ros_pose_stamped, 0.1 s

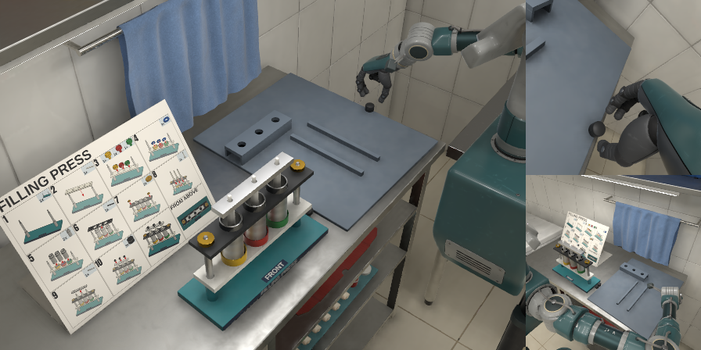R 538 -413 63, -1 0 -100, 100 -1 -1, 38, tips 15 20 124, 24 73 125, 7 73 125, -10 40 66, -21 39 60. Base. Camera -121 808 1036, 48 -55 -68, -76 -65 -1
pose: {position: {x: 0.5378, y: -0.4135, z: 0.0634}, orientation: {x: -0.710, y: -0.704, z: 0.003, w: 0.001}}
gripper: {position: 0.0376}
thumb: {thumb_x: 0.0150, thumb_y: 0.0203, thumb_z: 0.1244}
index: {index_x: 0.0241, index_y: 0.0731, index_z: 0.1253}
middle: {middle_x: 0.0066, middle_y: 0.0728, middle_z: 0.1251}
ring: {ring_x: -0.0097, ring_y: 0.0402, ring_z: 0.0659}
little: {little_x: -0.0213, little_y: 0.0388, little_z: 0.0596}
base: {forward: 0.0000, left: 0.0000, turn_left: 0.000}

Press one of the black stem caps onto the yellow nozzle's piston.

pose: {position: {x: 0.5378, y: -0.4146, z: 0.0631}, orientation: {x: -0.710, y: -0.704, z: 0.004, w: 0.000}}
gripper: {position: 0.0374}
thumb: {thumb_x: 0.0150, thumb_y: 0.0209, thumb_z: 0.1244}
index: {index_x: 0.0242, index_y: 0.0732, index_z: 0.1253}
middle: {middle_x: 0.0066, middle_y: 0.0727, middle_z: 0.1251}
ring: {ring_x: -0.0098, ring_y: 0.0410, ring_z: 0.0651}
little: {little_x: -0.0207, little_y: 0.0389, little_z: 0.0590}
base: {forward: -0.0001, left: 0.0000, turn_left: 0.000}
